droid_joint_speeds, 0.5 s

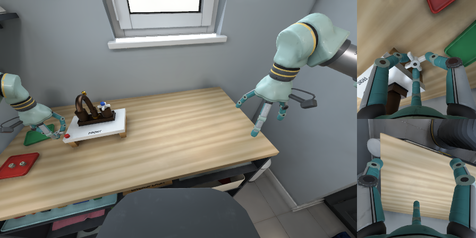R joints 105 54 -83 110 -123 132 100, 439 -281 202, 0 0 -100, 0 100 0, 142, tips 0 -82 147, 71 41 147, -71 41 147. L joints 99 67 -102 71 -115 104 67, 493 545 65, 1 -5 -100, -12 99 -5, 37, tips 0 29 147, 21 -14 146, -21 -14 146. Torso joints 312. Base. Camera 108 1 511, 72 -1 -69, -1 -100 0

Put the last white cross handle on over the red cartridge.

[0.00, 0.00, 0.00, 0.00, 0.00, 0.00, 0.00, 0.00, 0.000, 0.000, 0.000, 0.000, 0.000, 0.000, 0.000, 0.000, 0.000, 0.35, -0.36, -0.10, -0.17, -0.06, 0.37, 0.06, 0.84, 0.000, 0.000, 0.000, 0.004, 0.001, 0.000, -0.002, 0.001, 0.000, -0.001, 0.000, 0.000, 0.000]
